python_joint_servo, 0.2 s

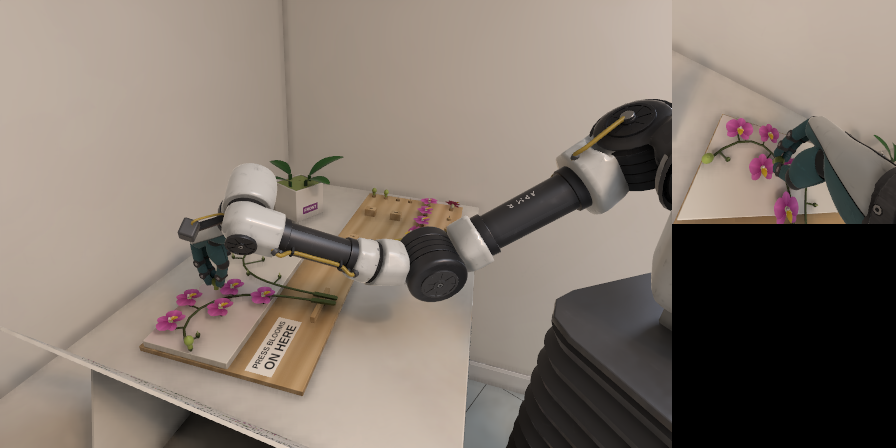R joints 50 14 67 -16 -87 42, 629 -431 915, 0 -1 -100, 60 -80 1, 6, tips 15 35 124, 23 56 126, 7 56 125, -10 43 56, -22 42 51. Torso joints 305. Base. Camera 593 185 1333, -27 -84 -46, -95 30 2
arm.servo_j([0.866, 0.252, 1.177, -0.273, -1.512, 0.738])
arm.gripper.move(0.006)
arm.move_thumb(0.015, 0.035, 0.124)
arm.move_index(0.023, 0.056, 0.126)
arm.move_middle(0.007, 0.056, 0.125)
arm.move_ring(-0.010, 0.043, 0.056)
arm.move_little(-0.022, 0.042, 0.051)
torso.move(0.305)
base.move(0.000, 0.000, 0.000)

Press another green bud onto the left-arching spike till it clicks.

arm.servo_j([0.861, 0.259, 1.185, -0.265, -1.513, 0.738])
arm.gripper.move(0.000)
arm.move_thumb(0.021, 0.060, 0.114)
arm.move_index(0.020, 0.041, 0.119)
arm.move_middle(0.005, 0.047, 0.120)
arm.move_ring(-0.011, 0.043, 0.056)
arm.move_little(-0.021, 0.041, 0.052)
base.move(0.015, 0.012, 0.052)
